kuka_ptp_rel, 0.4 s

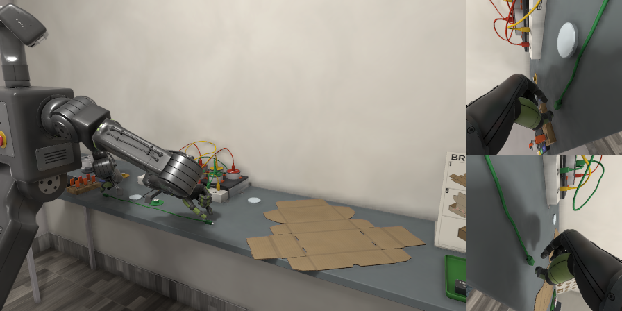R joints 25 67 -67 126 -8 -89 49, 375 -396 836, 6 -72 -69, 100 7 1, 9, tips 15 30 124, 15 64 126, 6 44 74, -10 40 66, -21 39 59. L joints 86 -3 -132 107 56 -109 107, 367 109 836, 1 73 -68, -100 -1 -2, 9, tips 15 -30 124, 15 -64 125, 7 -44 74, -10 -40 66, -21 -39 60. Torso joints 431. Base. Camera -522 -1027 1339, 83 49 -26, 51 -86 0

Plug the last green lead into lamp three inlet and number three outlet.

R: PTP_REL {A1 -0.23, A2 -0.16, A3 -0.12, A4 -0.27, A5 -0.31, A6 0.14, A7 0.20}
R: GRIP(9.1)
L: PTP_REL {A1 -0.31, A2 -0.04, A3 -0.24, A4 -0.33, A5 -0.26, A6 0.18, A7 0.01}
L: GRIP(8.9)
